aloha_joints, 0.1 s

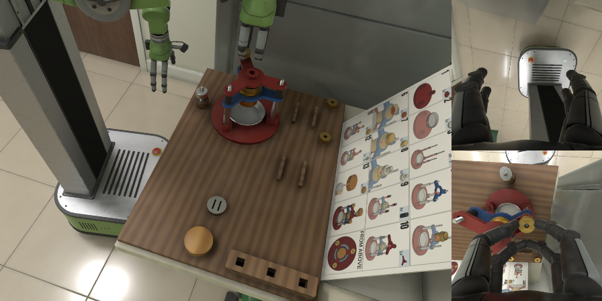R joints -15 -8 67 55 118 150 49, 501 -89 1030, 0 0 -100, 12 99 0, 21, tips 18 -18 146, 18 19 146, -18 5 141, -18 -5 141. L joints -16 -31 3 93 158 78 -96, 209 161 696, 0 0 -100, 0 -100 0, 126, tips 18 74 147, 18 -74 147, -18 -74 147, -18 74 147. Torso joints 829. Base. Camera 483 -732 1526, -2 58 -81, 99 11 6
[-0.279, -0.537, 0.060, 1.628, 2.758, 1.359, -1.677, 1.00, 0.018, 0.074, 0.147, 0.018, -0.074, 0.147, -0.018, -0.074, 0.147, -0.018, 0.074, 0.147, -0.254, -0.139, 1.166, 0.955, 2.055, 2.624, 0.860, 0.17, 0.018, -0.018, 0.146, 0.018, 0.019, 0.146, -0.018, 0.005, 0.141, -0.018, -0.005, 0.141, 0.829, 0.000, 0.000, 0.000]

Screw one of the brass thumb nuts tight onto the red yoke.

[-0.279, -0.535, 0.058, 1.625, 2.759, 1.356, -1.675, 1.00, 0.018, 0.074, 0.147, 0.018, -0.074, 0.147, -0.018, -0.074, 0.147, -0.018, 0.074, 0.147, -0.234, -0.156, 1.167, 0.978, 2.041, 2.644, 1.357, 0.05, 0.018, 0.010, 0.132, 0.018, -0.020, 0.124, -0.018, -0.019, 0.127, -0.018, 0.018, 0.126, 0.830, 0.000, 0.000, 0.000]
